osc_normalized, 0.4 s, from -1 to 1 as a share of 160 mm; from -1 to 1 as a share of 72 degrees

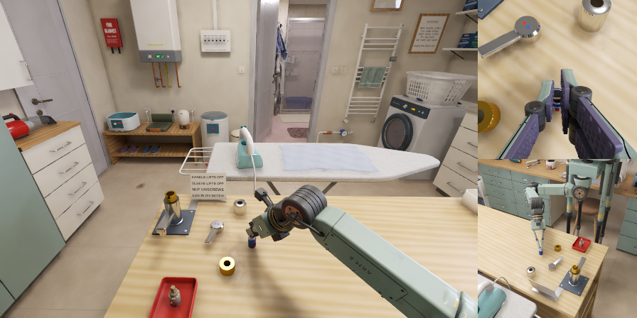R 729 -32 68, 51 38 -77, 59 -80 0, 7. Camera 248 2 545, 89 2 -45, 2 -100 0

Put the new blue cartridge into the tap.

[0.003, 0.006, 0.087, 0.001, 0.000, -0.003, 1.00]
